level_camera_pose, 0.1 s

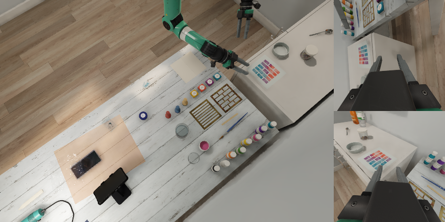R 373 935 520, 86 48 -18, -21 0 -98, 40. L 394 988 764, 0 73 -69, -49 60 63, 44. Base. Camera 1072, -4 95 30, 100 4 0
R593734380586548482479500402040 L599747441500573431451560563044 B500500500

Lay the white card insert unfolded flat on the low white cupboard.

R592733380587547482479500402040
